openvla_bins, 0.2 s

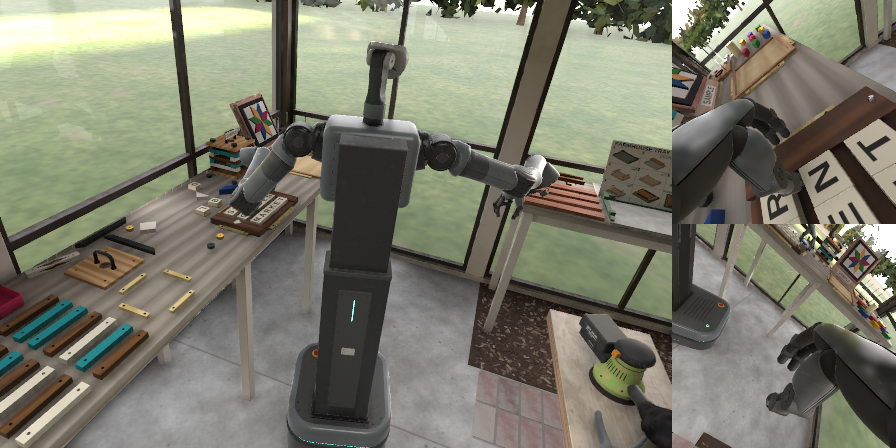R 713 -40 1764, -6 87 50, -94 -22 27, 44, tips 17 17 124, 26 77 125, 6 77 124, -13 40 67. L -309 -155 1909, -5 87 50, -37 45 -81, 53, tips 17 -11 123, 27 -81 124, 6 -81 124, -13 -41 66. Base. Camera 1744, 8 -86 -51

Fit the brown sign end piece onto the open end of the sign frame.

128 128 128 128 128 128 116 128 128 128 128 128 128 128 128 128 128 128 128 129 121 124 128 128 128 141 129 127 128 128 128 128 128 128 128 128 128 128 128 128 128
